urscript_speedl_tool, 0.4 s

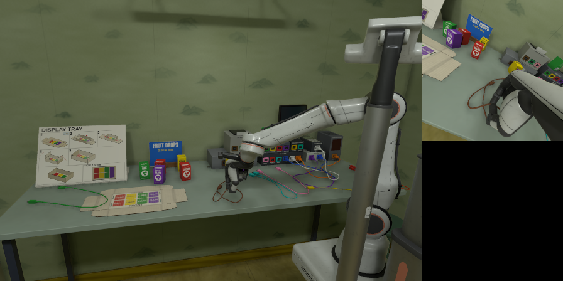R 88 523 1025, -12 99 0, -14 -1 99, 0, tips 23 58 154, 27 73 157, 9 64 88, -14 61 79, -31 59 72. Base. Camera 1391, 0 27 96, 100 -1 0

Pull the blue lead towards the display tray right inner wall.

speedl(in_tool([-0.014, -0.054, 0.074, 0.01, -0.06, -0.01]), a=5)
rq_move(255)
set_thumb([-0.003, -0.020, 0.010])
set_index([-0.005, 0.020, 0.013])
set_middle([0.000, 0.000, 0.000])
set_ring([0.000, 0.000, 0.000])
set_little([0.000, 0.000, 0.000])
set_base([0.000, 0.000, 0.000])
